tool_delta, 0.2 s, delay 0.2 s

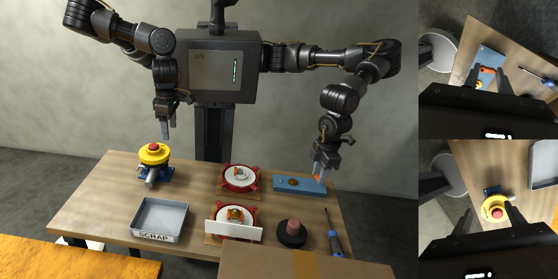R -127 501 799, 0 100 0, -19 0 -98, 70. L 386 629 718, 0 100 -1, 7 -1 -100, 36. Base. Camera 1552, 1 56 83, 100 -2 0

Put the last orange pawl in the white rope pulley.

R499500500 L428487476501500402465 B500500500
